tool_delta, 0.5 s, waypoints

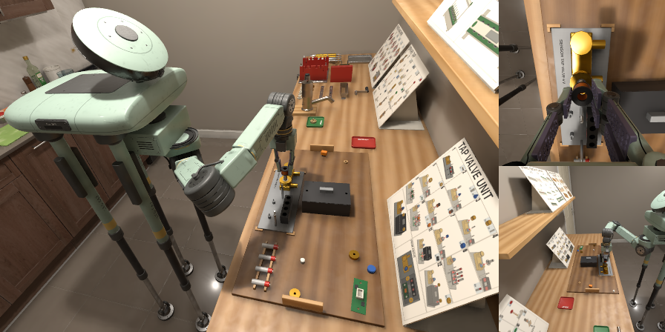R 52 613 785, 0 100 0, 96 0 -28, 28. Base. Camera 727, -7 60 80, 99 12 0

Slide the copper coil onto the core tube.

R500500512500500500497 B500500500
